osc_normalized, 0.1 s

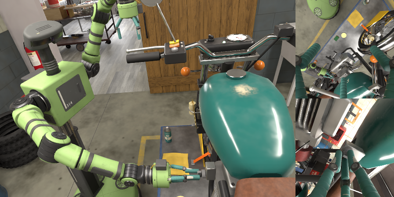R 795 -151 1088, 93 36 -3, -31 84 45, 14. L 404 214 1439, 0 0 -100, 0 100 0, 102. Camera 922 -579 1714, -44 71 -55, 89 44 -14

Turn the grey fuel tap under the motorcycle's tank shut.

[-0.008, -0.004, 0.000, 0.000, 0.000, 0.000, 0.36, 0.000, 0.000, 0.000, 0.000, 0.000, 0.000, -1.00]
